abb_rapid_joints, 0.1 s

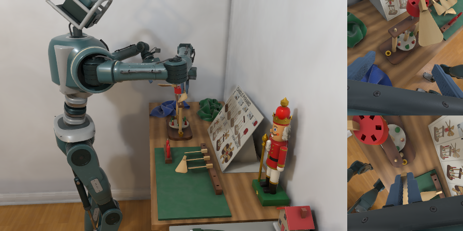R joints 93 36 -89 96 93 -85 4, 493 -118 268, 8 12 -99, 83 -55 0, 10. L joints 43 51 -36 111 88 -75 -28, 466 153 258, 21 -64 -74, -95 -32 0, 110. Torso joints 487. Base. Camera -176 -1421 773, 39 83 -40, 91 -42 1
T_ROB_R: MoveAbsJ [93.3,35.8,-88.7,96.3,92.6,-84.8,4.1], vmax, fine, tool0;
T_ROB_R: g_MoveTo 9.9;
T_ROB_L: MoveAbsJ [43.4,50.7,-35.8,111.1,88.1,-74.6,-27.8], vmax, fine, tool0;
T_ROB_L: g_MoveTo 110.0;
Set_torso [487.0];
Set_base [0.0,0.0,0.0];

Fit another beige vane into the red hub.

T_ROB_R: MoveAbsJ [95.0,28.1,-88.7,90.7,94.5,-85.0,-2.0], vmax, fine, tool0;
T_ROB_R: g_MoveTo 0.0;
T_ROB_L: MoveAbsJ [43.5,50.7,-35.7,111.2,88.2,-74.7,-27.7], vmax, fine, tool0;
Set_torso [486.0];
Set_base [-0.1,0.2,0.0];
